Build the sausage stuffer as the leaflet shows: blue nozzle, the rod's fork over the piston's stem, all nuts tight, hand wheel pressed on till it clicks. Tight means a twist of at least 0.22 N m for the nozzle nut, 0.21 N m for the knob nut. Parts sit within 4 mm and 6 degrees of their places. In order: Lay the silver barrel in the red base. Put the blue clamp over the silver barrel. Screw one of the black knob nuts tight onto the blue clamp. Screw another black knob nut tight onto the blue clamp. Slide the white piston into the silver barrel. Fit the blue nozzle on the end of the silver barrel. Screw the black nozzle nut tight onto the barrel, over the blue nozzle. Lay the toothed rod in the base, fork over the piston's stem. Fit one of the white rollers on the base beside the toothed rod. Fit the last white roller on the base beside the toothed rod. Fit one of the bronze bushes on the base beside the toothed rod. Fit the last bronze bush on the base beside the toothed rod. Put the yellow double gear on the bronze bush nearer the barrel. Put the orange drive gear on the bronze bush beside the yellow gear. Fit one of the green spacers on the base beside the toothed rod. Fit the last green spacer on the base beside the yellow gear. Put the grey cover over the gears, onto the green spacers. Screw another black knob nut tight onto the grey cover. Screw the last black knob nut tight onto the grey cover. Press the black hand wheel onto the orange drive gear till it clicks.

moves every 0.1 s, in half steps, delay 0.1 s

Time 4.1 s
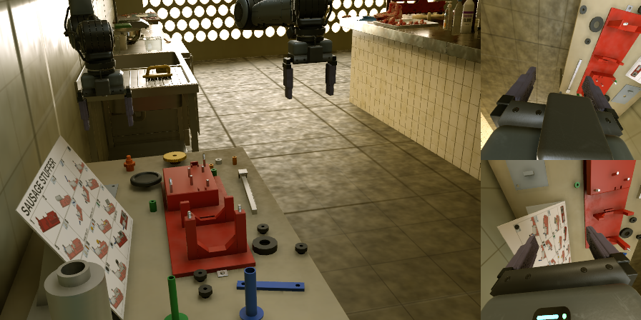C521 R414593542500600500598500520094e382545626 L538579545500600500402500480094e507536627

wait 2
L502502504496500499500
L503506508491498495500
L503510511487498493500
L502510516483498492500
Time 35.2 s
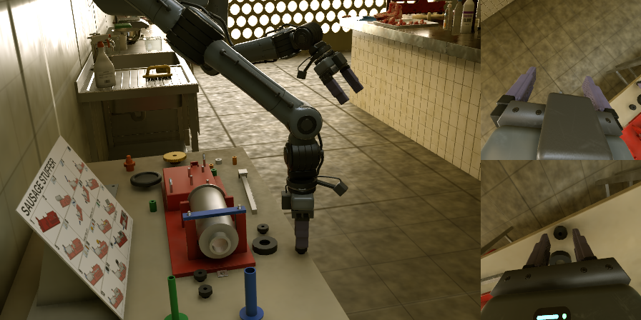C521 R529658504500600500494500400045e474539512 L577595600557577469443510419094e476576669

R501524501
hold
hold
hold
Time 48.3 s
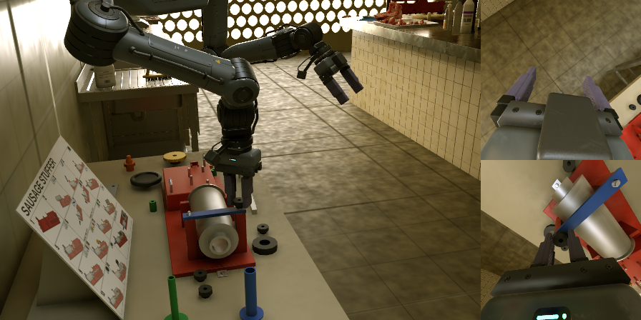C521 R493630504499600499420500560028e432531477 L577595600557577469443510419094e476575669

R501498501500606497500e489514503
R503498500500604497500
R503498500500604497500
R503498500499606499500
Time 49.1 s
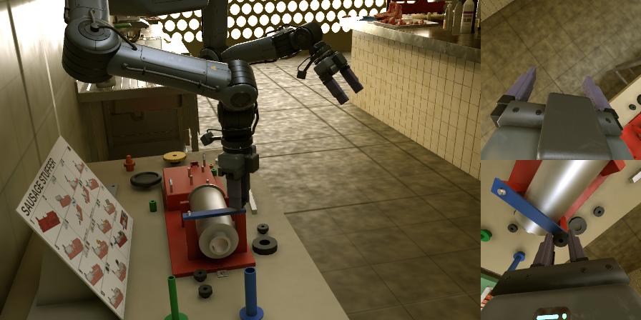C521 R493630504499600499571501570029e428538480 L577595600557577469443510419094e476575669

R500498500501562499500
hold
hold
hold
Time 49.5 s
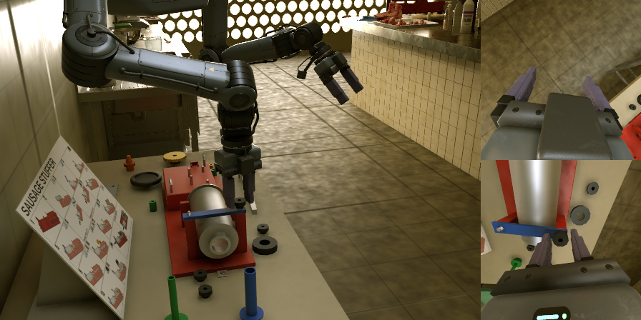C521 R493630504500600500587500549038e427539481 L577595600557577469443510419094e476575669

hold
R500500500
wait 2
R501502499
R501504499500494500500
R500502500500454500500
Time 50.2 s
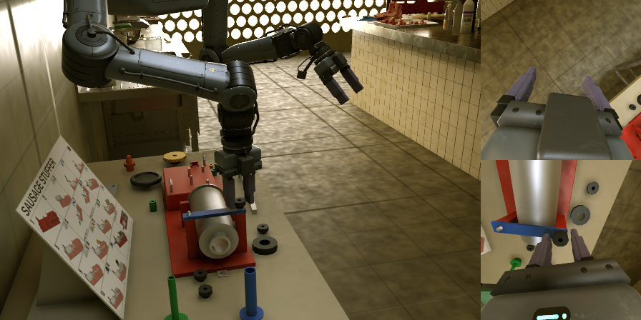C521 R493631503500600500586500550038e427539481 L577595600557577469443510419094e476575669

R500500500499412501500
R501500499499394501500e511478488
R500500500500392500500
R499498499500390500500
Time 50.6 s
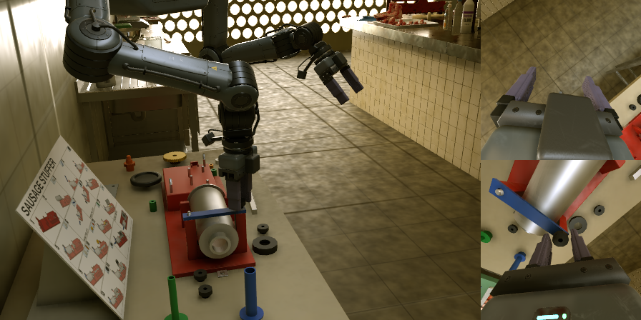C521 R493631503500600499520501598038e429536479 L577595600557577469443510419094e476575669

R500500500500390500500
R500500500500390500500
R500500500500392500500e514480491
R500500500499392501500
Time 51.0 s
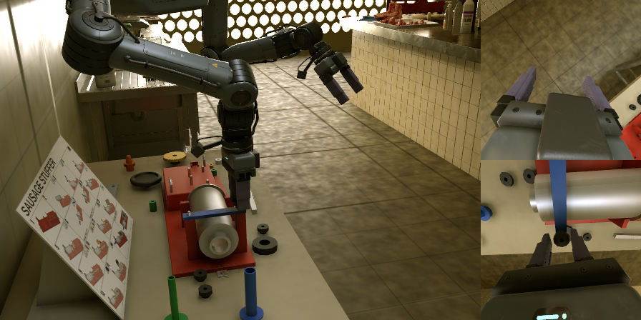C521 R493631503500600499449501586038e431532477 L577595600557577469443510419094e476575669

R501498501500390500500
R500500503501390501500
R499500499499392501500
R500500500500392500500e517476494
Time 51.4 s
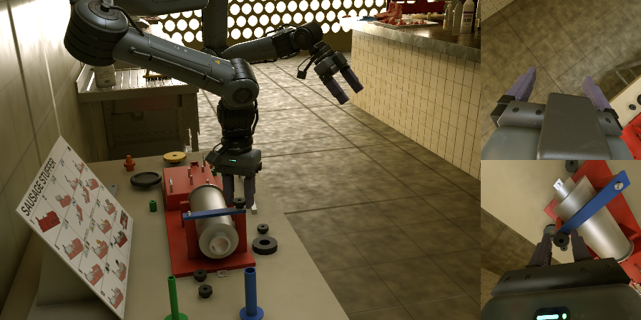C521 R493631503500600499400500509038e434528476 L577595600557577469443510419094e476575669

R500500500500390500500
R501500499500390500500
R500500500500390500500
R500498500500390500500
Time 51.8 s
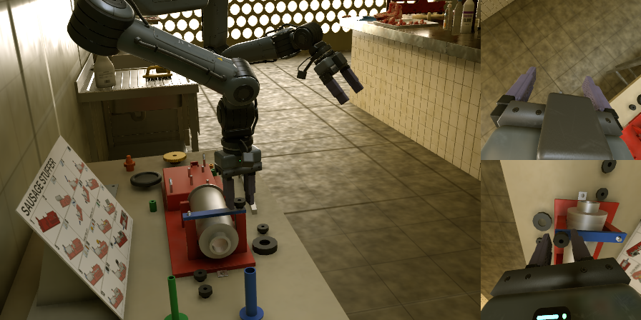C521 R493631503500600500427500432038e437523475 L577595600557577469443510419094e476575669

R500500500499392501500
R500500500499392501500e524476498
R501500501500390500500
R500498500501390501500
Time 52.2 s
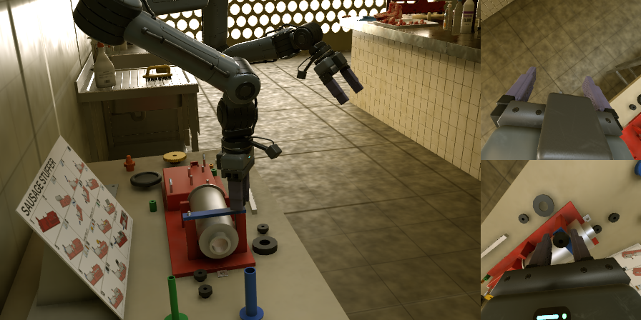C521 R493631503500600499502499400038e441518474 L577595600557577469443510419094e476575669

R499500499501392501500
R500500500500390500500
R501500501500390500500
R501500501500392500500e526472502
